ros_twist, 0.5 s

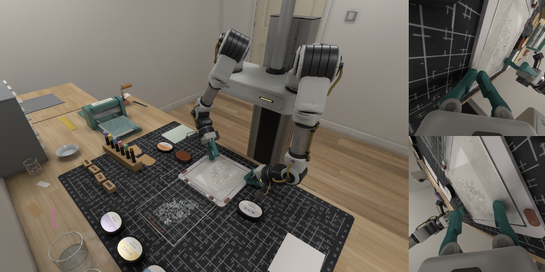R 360 -1 50, 31 70 -65, -26 -59 -76, 56. L 353 168 27, 3 -75 -67, 2 -67 75, 0. Camera 887 446 618, -60 -57 -56, -69 72 0

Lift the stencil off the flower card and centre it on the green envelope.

right_twist: {linear: {x: 0.000, y: 0.000, z: 0.000}, angular: {x: 0.00, y: 0.00, z: 0.00}}
right_gripper: {position: 0.056}
left_twist: {linear: {x: 0.000, y: 0.000, z: -0.008}, angular: {x: 0.00, y: 0.00, z: 0.00}}
left_gripper: {position: 0.000}
